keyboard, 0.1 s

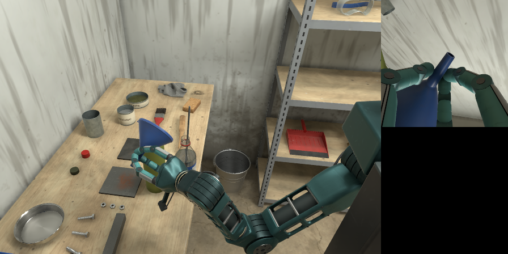R -142 511 551, -83 -8 55, -23 -86 -46, 10, tips 0 -25 153, 6 3 152, -6 3 152. Camera 820, 0 60 80, 100 0 0

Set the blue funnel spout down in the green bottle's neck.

> a1 r8 w11 i5 e2 l3 x10
